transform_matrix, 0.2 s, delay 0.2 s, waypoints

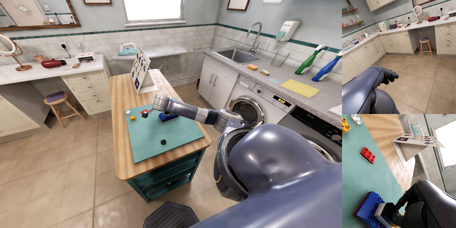R 566 -310 92, 3 -45 -89, 99 -11 9, 1, tips 13 35 125, 15 59 126, 6 43 74, -10 40 66, -21 39 60. L 232 391 246, 35 -17 -92, -79 -58 -19, 96, tips 15 12 123, 21 -106 124, 4 -106 125, -13 -107 122, -28 -104 102. Base. Head -33 45. Camera 97 -43 591, 59 -39 -71, -55 -84 0
right matrix: 0.144 0.989 0.032 0.566 0.884 -0.115 -0.453 -0.310 -0.444 0.093 -0.891 0.092; gripper: 0.001; thumb: 0.013 0.035 0.125; index: 0.015 0.059 0.126; middle: 0.006 0.043 0.074; ring: -0.010 0.040 0.066; little: -0.021 0.039 0.060
left matrix: 0.500 -0.791 0.352 0.232 -0.795 -0.580 -0.175 0.391 0.343 -0.192 -0.920 0.246; gripper: 0.096; thumb: 0.015 0.012 0.123; index: 0.021 -0.106 0.124; middle: 0.004 -0.106 0.125; ring: -0.013 -0.107 0.122; little: -0.028 -0.104 0.102
base: 0.000 0.000 0.000
head: -0.580 0.791

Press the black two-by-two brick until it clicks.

right matrix: 0.145 0.989 0.015 0.566 0.887 -0.123 -0.446 -0.310 -0.439 0.078 -0.895 0.092; gripper: 0.000; thumb: 0.018 0.036 0.125; index: 0.016 0.057 0.125; ring: -0.010 0.041 0.065; little: -0.021 0.039 0.059
left matrix: 0.500 -0.792 0.351 0.232 -0.796 -0.580 -0.174 0.391 0.341 -0.192 -0.920 0.245
head: -0.573 0.790
